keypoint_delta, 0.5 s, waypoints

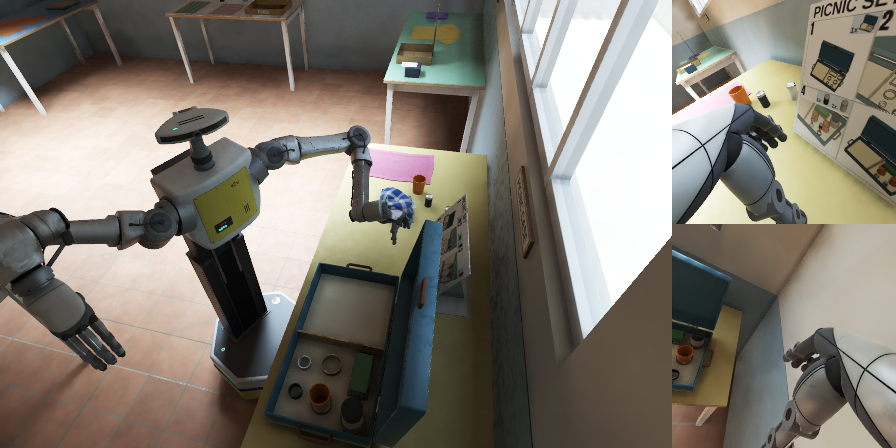R -500 673 373, 0 100 0, 76 0 -64, 104, tips 9 -10 133, 25 112 135, 7 113 135, -11 113 131. L 216 1187 1097, 21 97 -13, -53 1 -84, 89, tips 10 2 134, 25 -104 135, 7 -104 136, -11 -104 132. Base. Camera 1326, -3 71 70, 100 5 0

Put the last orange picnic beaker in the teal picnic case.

R500500501501500499501500499 L567493676547500504471499543t500500500i500500500m500500500r500500500 B500500500
